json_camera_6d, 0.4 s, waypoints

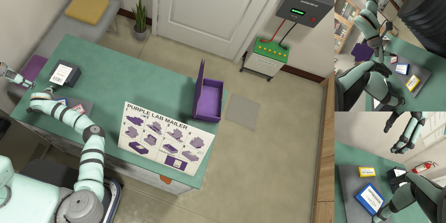R -580 -65 1206, 2 35 94, -27 -90 35, 81, tips 13 -9 104, 18 87 105, 3 88 105. L -698 -130 1152, -3 25 97, -95 -30 4, 61, tips 13 -2 104, 18 -76 106, 3 -76 105. Base. Camera 2101, 8 -38 -92
{"right": {"position": [-0.580, -0.065, 1.206], "rotation": [-0.962, 0.262, -0.076, -0.272, -0.898, 0.346], "gripper": 0.081, "thumb": [0.013, -0.009, 0.104], "index": [0.018, 0.087, 0.105], "middle": [0.003, 0.088, 0.105]}, "left": {"position": [-0.698, -0.130, 1.152], "rotation": [-0.299, 0.921, -0.251, -0.954, -0.298, 0.044], "gripper": 0.061, "thumb": [0.013, -0.002, 0.104], "index": [0.018, -0.076, 0.106], "middle": [0.003, -0.076, 0.105]}, "base": [0.000, 0.000, 0.000]}

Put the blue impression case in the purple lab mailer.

{"right": {"position": [-0.587, -0.047, 1.257], "rotation": [-0.963, 0.259, -0.073, -0.268, -0.900, 0.343], "gripper": 0.081, "thumb": [0.013, -0.008, 0.104], "index": [0.017, 0.087, 0.105], "middle": [0.003, 0.087, 0.105]}, "left": {"position": [-0.699, -0.130, 1.152], "rotation": [-0.299, 0.921, -0.251, -0.954, -0.297, 0.045], "gripper": 0.061, "thumb": [0.013, -0.003, 0.104], "index": [0.018, -0.075, 0.105], "middle": [0.003, -0.076, 0.105]}, "base": [0.000, 0.000, 0.000]}
